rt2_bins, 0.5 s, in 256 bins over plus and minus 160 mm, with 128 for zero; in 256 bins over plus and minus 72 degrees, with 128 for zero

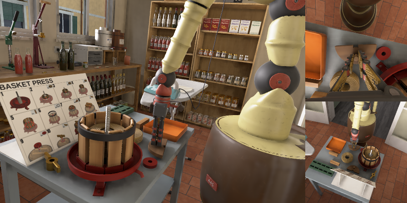R 315 -252 52, 0 0 -100, 52 85 0, 15. Base. Camera 644 467 460, -36 -89 -29, -93 34 11

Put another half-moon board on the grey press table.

0 128 128 120 128 128 128 254 128 128 128
